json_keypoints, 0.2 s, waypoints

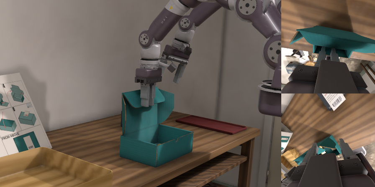R 568 -49 257, 26 13 -96, -45 -86 -23, 73. L 527 157 194, -1 0 -100, -6 -100 0, 20. Base. Camera -266 1416 503, 54 -82 -18, -83 -55 5
{"right": {"points": [537.4, -64.3, 372.0, 589.0, -8.7, 267.9, 547.1, -89.3, 246.1]}, "left": {"points": [527.6, 157.1, 313.7, 525.3, 137.2, 193.7, 527.8, 177.0, 193.6]}, "base": [0.0, 0.0, 0.000]}

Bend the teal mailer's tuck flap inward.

{"right": {"points": [537.0, -64.2, 371.8, 588.7, -8.8, 267.7, 547.0, -89.5, 245.9]}, "left": {"points": [473.4, 188.3, 333.3, 480.3, 158.9, 213.7, 484.0, 216.2, 213.6]}, "base": [0.1, -0.1, 0.000]}
